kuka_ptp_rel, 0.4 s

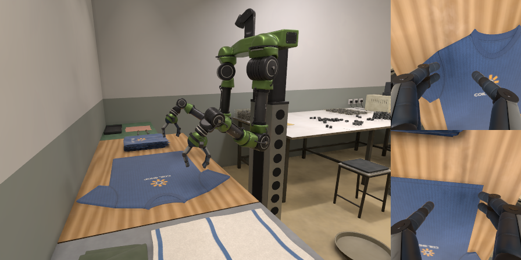R joints 17 -4 128 18 -84 158, 471 -300 919, 8 0 -100, -98 -17 -8, 83, tips 0 -51 146, 12 50 147, -12 50 147. L joints 18 -4 129 19 -84 157, 469 306 920, 8 -1 -100, 98 -18 8, 60, tips 0 39 145, 12 -38 147, -12 -38 147. Torso joints 608. Base. Camera 747 1244 1308, -28 -93 -22, -96 29 -2

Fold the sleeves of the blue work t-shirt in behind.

R: PTP_REL {A1 -2.20, A2 0.25, A3 -4.31, A4 -2.08, A5 3.55, A6 0.99}
R: GRIP(51.0)
R: SET_thumb({thumb_x 0.0, thumb_y 16.9, thumb_z -1.8})
R: SET_index({index_x 0.0, index_y -12.8, index_z -0.9})
R: SET_middle({middle_x 0.0, middle_y -12.8, middle_z -0.9})
L: PTP_REL {A1 -0.40, A2 0.58, A3 -4.83, A4 -0.52, A5 3.08, A6 -0.19}
L: GRIP(60.7)
